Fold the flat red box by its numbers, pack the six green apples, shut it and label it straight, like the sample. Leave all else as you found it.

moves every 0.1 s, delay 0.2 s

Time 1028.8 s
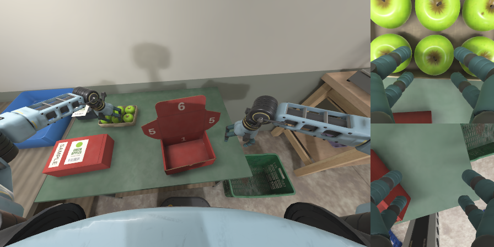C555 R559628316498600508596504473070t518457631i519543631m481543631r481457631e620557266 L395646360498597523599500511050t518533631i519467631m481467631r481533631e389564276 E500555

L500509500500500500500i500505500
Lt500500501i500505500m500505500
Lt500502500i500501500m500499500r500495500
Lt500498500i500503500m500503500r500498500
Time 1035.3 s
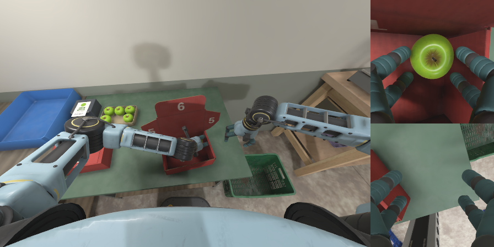C555 R558628316498600508596504473070t518457631i519543631m481543631r481457631e619557267 L515644318528583549588457521052t519535631i519467631m481467631r481533631e424580294 E500555

L439472469485498519500
L427483472483498522500
L421490474481498524500
L420493474480498525500
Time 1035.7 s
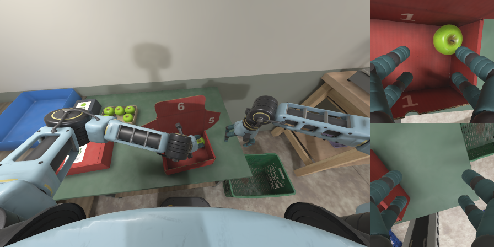C555 R558628316498600508596504473070t518457631i519543631m481543631r481457631e619557267 L500632308515591539593473526053t519535631i519466631m481466631r481534631e415571295 E500555

L420494475479497526500
L419494477480497526500
L418495484481498525500
L417496495483498523500
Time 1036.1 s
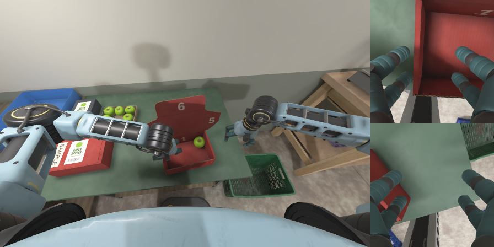C555 R558628316498600508596504473070t518457631i519543631m481543631r481457631e620557267 L473629299488598517595506531053t519535631i519466631m481466631r481534631e403565289 E500555

L420498512486498520500
L424500528491498516500
L432501545495499512500
L438502556499500508500t500499500i500502500m500502500r500498500e489489489
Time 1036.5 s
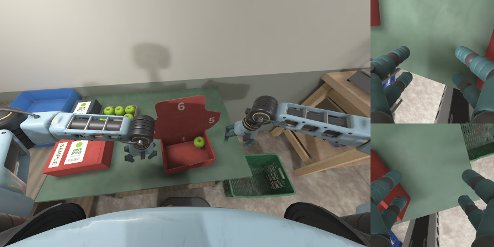C555 R559628316498600508596504473070t518457631i519543631m481543631r481457631e620557267 L446628299464593499589535529053t519535631i519466631m481466631r481534631e392560281 E500555

L443503563501500506500i500501500m500501500r500500501e494490495
L445504566503501505500
L446504567503501504500
L446503567504501504500
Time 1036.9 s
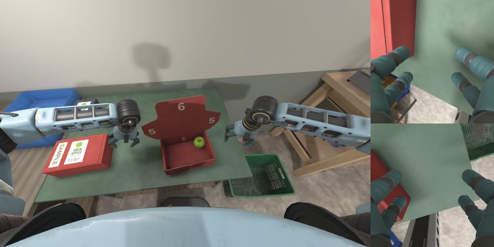C555 R559628316498600508596504473070t518457631i519543631m481543631r481457631e620557267 L425629317456590496585543529051t519534631i519467631m481467631r481534631e389557278 E500555

L447503567504501504500
L447504567504501504500
L447507565504501504500r500500499
L449510559504502504500
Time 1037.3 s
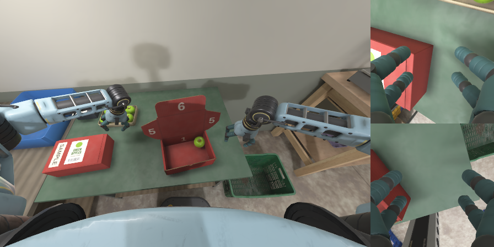C555 R559627316498600508596504473070t518457631i519543631m481543631r481457631e620557267 L407631340452588499584546530051t519534631i519467631m481467631r481534632e393558282 E500555

L457516543
L468520524
L481516510
hold
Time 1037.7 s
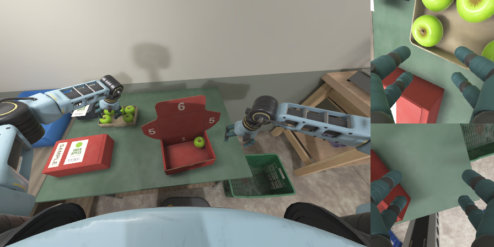C555 R559628316498600508596504473070t518457631i519543631m481543631r481457631e620557266 L391635358449586501582548530051t519534631i519467631m481467631r481534631e400561288 E500555

hold
hold
L499500499
L499500499501500500500
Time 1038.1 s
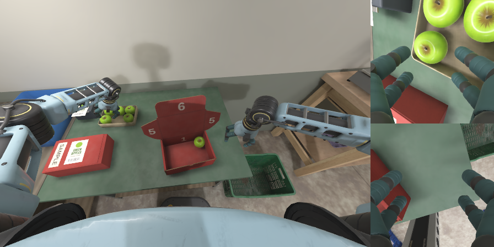C555 R559627316498600508596504473070t518457631i519543631m481543631r481457631e620557266 L387638360449586503582548530051t519534631i519467631m481467631r481534631e401563288 E500555

hold
L500499499
L497505499500500501500t500502500i500497500m500497500r500502500
L490517499
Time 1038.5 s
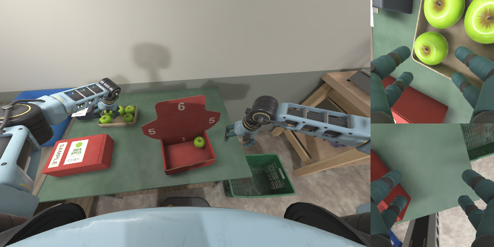C555 R559627316498600508596504473070t518457631i519543631m481543631r481457631e620557266 L387638360449586503582548530051t519534631i519467631m481467631r481534631e401563288 E500555

L484526498t500503500i500497500m500497500r500503500
L482528498500500501500i500498500
L484524498500500501500
L487519498
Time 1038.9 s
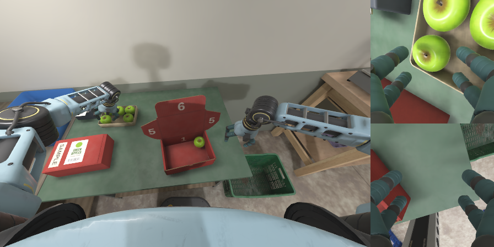C555 R559628316498600508596504473070t518457631i519543631m481543631r481457631e620557266 L383645360448585503582549530056t519536631i519464631m481464631r481536631e403567289 E500555

L492513499
hold
L498502499
hold
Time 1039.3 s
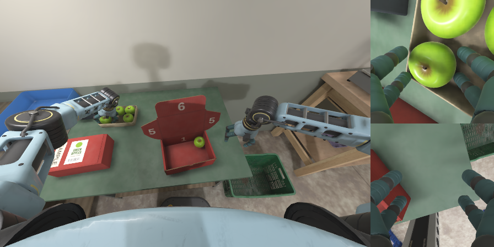C555 R559627316498600508596504473070t518457631i519543631m481543631r481457631e620557266 L379651360447585502581550530057t519537631i519464631m481464631r481537631e406570290 E500555

Lt500488500i500511500m500511500r500488500
Lt500497500i500505500m500505500r500495500
Lt500493499i500511499m500511499r500489499
Lt500492498i500514497m500514497r500487497
hold
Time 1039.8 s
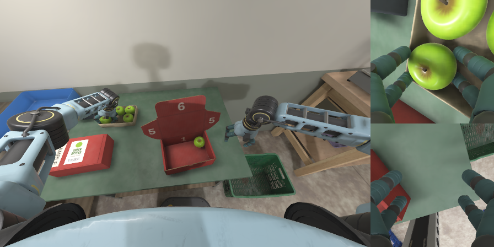C555 R559628316498600508596504473070t518457631i519543631m481543631r481457631e620557266 L379651360447585503581550530048t519532631i519468631m481469631r481532631e406570290 E500555

Lm500512498r500487498
Lm500511498
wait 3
L509484498
L516467497
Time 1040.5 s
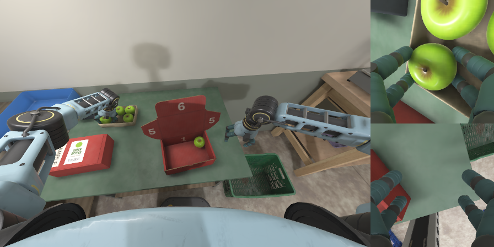C555 R559627316498600508596504473070t518457631i519543631m481543631r481457631e620557266 L379651360447585503581550530044t519530631i519470631m481471631r481530631e406570290 E500555

L517449495
L516440489500500501500
L524446474500501502500
L536460457501502503500
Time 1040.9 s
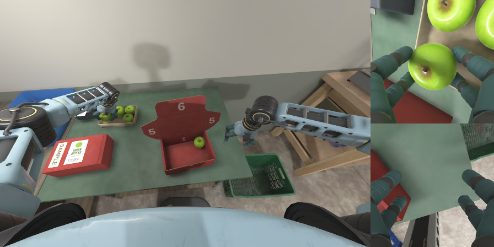C555 R559628316498600508596504473070t518457631i519543631m481543631r481457631e620557266 L384638359447585503581550530044t519530631i519470631m481471631r481530631e399562287 E500555

L546476444501503503500e474482477
L552487438501503503500
L554493435501503503500
L555495435501503504500
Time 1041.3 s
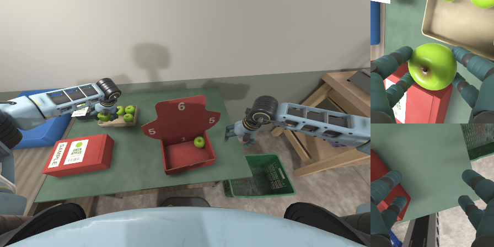C555 R559627316498600508596504473070t518457631i519543631m481543631r481457631e620557266 L398627344444583507581552528044t519530631i519470631m481471631r481530631e390555279 E500555

L555496435501503504500
L555496435501503504500
L556496435501503503500e514506515
L557496436501503503500e525496527
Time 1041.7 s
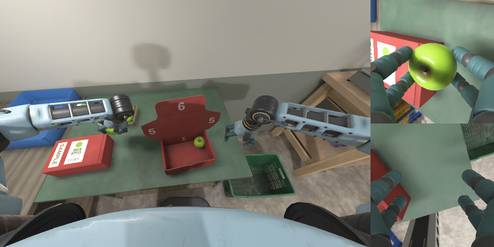C555 R559627316498600508596504473070t518457631i519543631m481543631r481457631e620557267 L417625322441580512579555526044t519530631i519470631m481471631r481530631e388556278 E500555

L559496440501504502500e542486539
L563497446502504502500e558479548
Re499499502 L567498458502504500500e575475549
L571499472503503498500e587471542
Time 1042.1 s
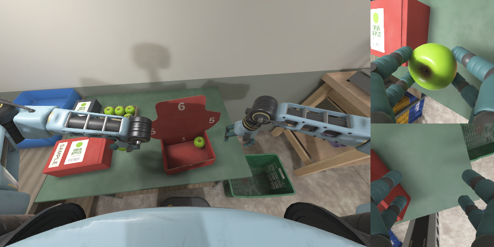C555 R559628316498600508596504473070t518457631i519543631m481543631r481457631e620557267 L437625303440578517579556523044t519530631i519470631m481471631r481530631e400553289 E500555

L573501488503503496500e585478530
L574502502504503494500e573490519
L574504513504504492500e559501511
L571508520505504490500
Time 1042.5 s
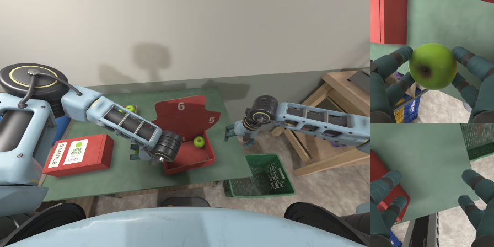C555 R558627316498600508596504473070t518457631i519543631m481543631r481457631e619557267 L461624297442578523582553522044t519530631i519470631m481471631r481530631e427546301 E500555

L559520524504504491500
L544533525504503492500
L524544523
L507549520e508531498
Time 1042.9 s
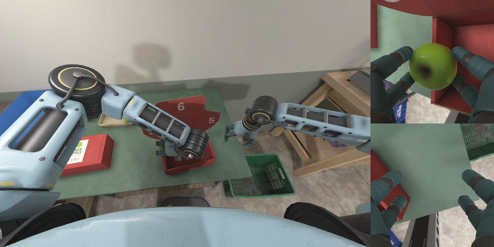C555 R558628316498600508596504473070t518457631i519543631m481543631r481457631e619557267 L482631305450582529587545522044t519530631i519470631m481471631r481531631e443551303 E500555

L498543515e501527498
L495535510e499521498
L495525507e500515498
L496519505
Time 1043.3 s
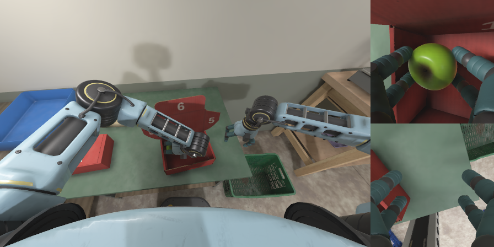C555 R558627316498600508596504473070t518457631i519543631m481543631r481457631e619557267 L484645311452583530588543522044t519530631i519470631m481471631r481531631e445560302 E500555

hold
hold
L499501499
L499500499
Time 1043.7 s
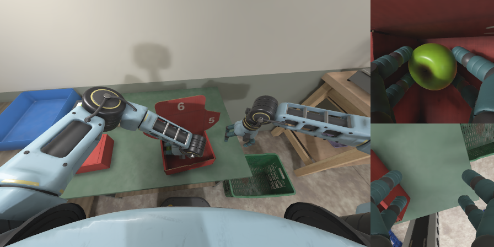C555 R558628316498600508596504473070t518457631i519543631m481543631r481457631e619557267 L483650313453583530588542521044t519530631i519470631m481471631r481531631e445563301 E500555

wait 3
Lt500494499r500486497
Lt500497500i500506499m500505499r500493499
Lt500499500i500499500m500499500r500501500
Lt500502500i500498500m500498500r500502500
Lt500502500i500498500m500498500r500502500
hold
hold
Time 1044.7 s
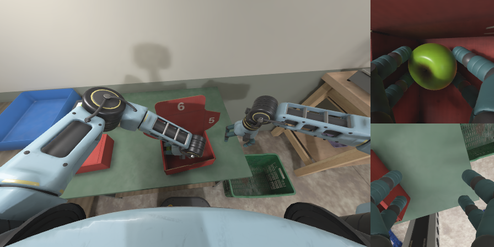C555 R558628316498600508596504473070t518457631i519543631m481543631r481457631e619557267 L483651313453583530588542521048t519532631i519468631m481469631r481533631e445563301 E500555

L500495498t500502500i500498500m500498500r500502500
L501488495
L503474489r500501500
L503457481499500500500m500498500
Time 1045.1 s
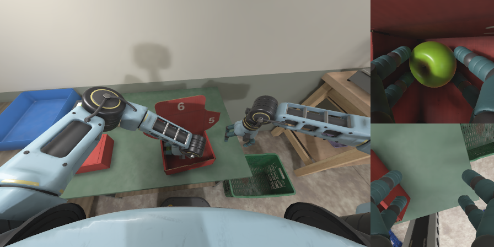C555 R558628316498600508596504473070t518457631i519543631m481543631r481457631e619557267 L483649313453583530588542521051t519534631i519467631m481468631r481534631e445562302 E500555

L490451473495500500500
L466456468489499500500
L442467468483499500500t500501500i500499500m500498500r500501500
L426478470480498499500
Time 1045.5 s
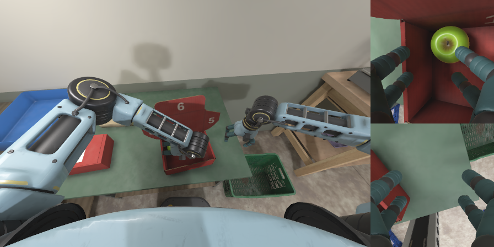C555 R558628316498600508596504473070t518457631i519543631m481543631r481457631e619557267 L480635305454585527588542519052t519534631i519466631m481466631r481534631e438554303 E500555

L417486479480499497500i500498500m500498500
L414490492483500493500r500501500
L417494511488501487500i500499500
L424497530495502480500
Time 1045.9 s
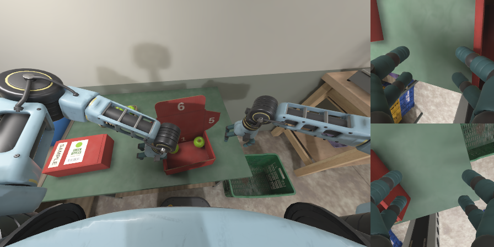C555 R558628316498600508596504473070t518457631i519543631m481543631r481457631e620557266 L455629298457590507590542510054t519535631i519465631m481465631r481535631e409547295 E500555

L432501547501503476500t500501500r500501500
L439503560506504473500
L443505568509504471500i500499500m500499500r500501500
L445505571511504471500
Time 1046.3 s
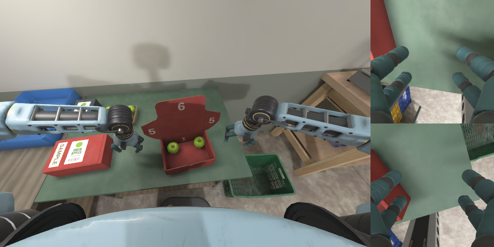C555 R559627316498600508596504473070t518457631i519543631m481543631r481457631e620557267 L433629311483598505598517506055t519536631i519465631m481465631r481535631e382547270 E500555

L446506572512503470500
L446505573513503470500
L447506573513502471500t500501500i500499500r500501500
L449508573513502472500
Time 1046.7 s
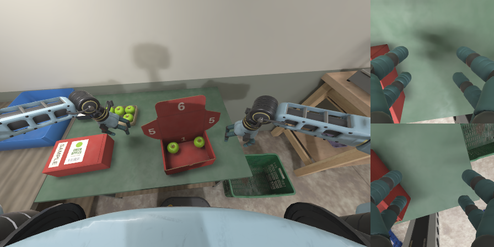C555 R559628316498600508596504473070t518457631i519543631m481543631r481457631e620557267 L416631335519597515598481502056t519536631i519464631m481464631r481536631e378551261 E500555

L460513564512501476500
L481519547510501484500
L497521528507500491500
L504515513
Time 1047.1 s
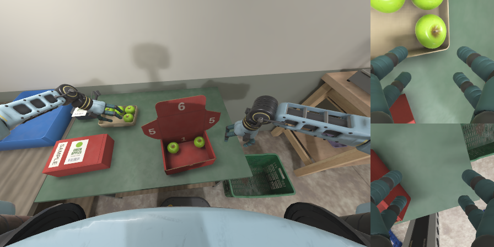C555 R559627316498600508596504473070t518457631i519543631m481543631r481457631e620557266 L402635357546585525588454496057t519537631i519463631m481464631r481536631e385559272 E500555

hold
L501502500
hold
hold
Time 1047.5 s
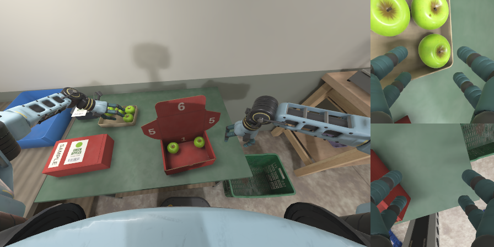C555 R559627316498600508596504473070t518457631i519543631m481543631r481457631e620557267 L403639360549583527587451494057t519537631i519463631m481464631r481536631e388563276 E500555

L508512500e506504507
L515523501500500499500e512510512
L518528503e515515512
L516525503e515516511
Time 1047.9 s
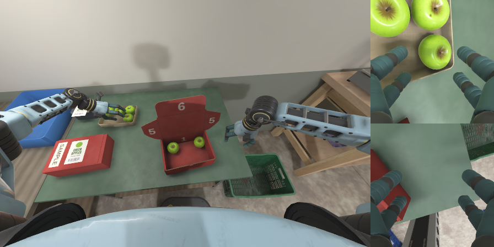C555 R559627316498600508596504473070t518457631i519543631m481543631r481457631e620557267 L405643361549583527587451494057t519537631i519463631m481464631r481536631e390564277 E500555

L512519503e513514509
L509514502e511510508
L506508501
hold
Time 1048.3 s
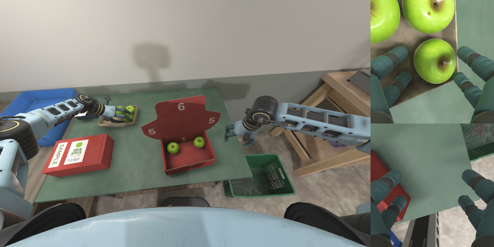C555 R559628316498600508596504473070t518457631i519543631m481543631r481457631e620557266 L410650362550582527586450494057t519537631i519463631m481464631r481536631e394569280 E500555

hold
Lt500494500i500506500m500506500r500494500
Lt500498500i500502500m500502500r500498500
Lt500495500i500508500m500507500r500492500
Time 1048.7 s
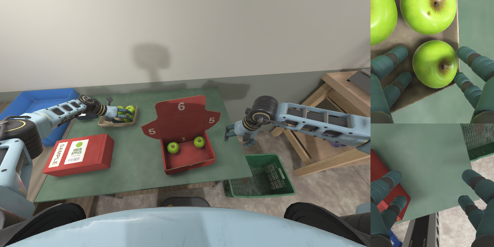C555 R559628316498600508596504473070t518457631i519543631m481543631r481457631e620557267 L410651363549583527587450494056t519536631i519464631m481465630r481536631e394569281 E500555

Lt500493499i500511498m500511498r500488498
Lt500492499i500513498m500512498r500486498
Lt500490498i500513497m500513497r500485497
Li500513498m500510499
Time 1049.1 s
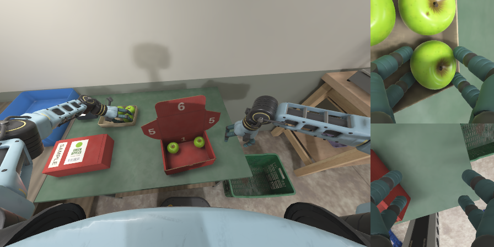C555 R559628316498600508596504473070t518457631i519543631m481543631r481457631e620557267 L410651363549583527587450494043t519530630i519471630m481474630r481530631e394569281 E500555

hold
hold
Li500513497
Lm500510498
hold
